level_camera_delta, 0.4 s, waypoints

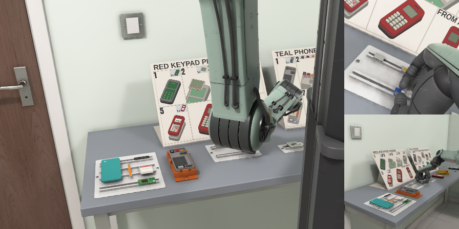R 204 540 1012, -21 98 -3, -15 0 99, 2, tips 22 39 129, 25 69 131, 8 52 86, -13 48 76. Base. Camera 1350, -2 37 93, 100 6 0

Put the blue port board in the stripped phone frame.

R500488500500501501498t501503499i501497499m500500497r500501498 B501500500
